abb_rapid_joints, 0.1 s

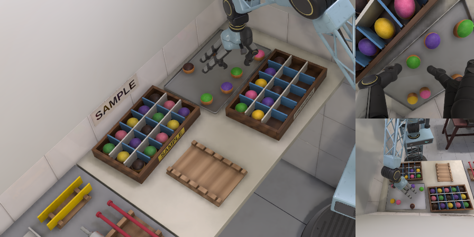R joints 4 33 -21 102 20 47 -73, 697 -211 73, 5 5 -100, 79 60 7, 64, tips 0 -45 176, 30 125 157, 0 42 178, -30 122 159. Torso joints 437. Base. Camera 39 1065 1508, 39 -51 -77, -87 -48 -13
MoveAbsJ [4.2,32.7,-20.8,101.8,20.3,47.3,-72.9], vmax, fine, tool0;
g_MoveTo 64.1;
Set_thumb [0.0,-45.1,176.1];
Set_index [30.3,124.5,157.2];
Set_middle [0.0,42.3,178.0];
Set_ring [-30.3,122.4,159.1];
Set_torso [437.5];
Set_base [0.0,0.0,0.0];

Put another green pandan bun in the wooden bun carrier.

MoveAbsJ [4.4,32.6,-20.5,102.4,20.6,46.2,-73.3], vmax, fine, tool0;
Set_thumb [0.0,-44.7,176.1];
Set_index [30.3,124.8,157.3];
Set_middle [0.0,42.6,178.0];
Set_ring [-30.3,125.6,155.9];
Set_base [0.1,0.0,0.0];
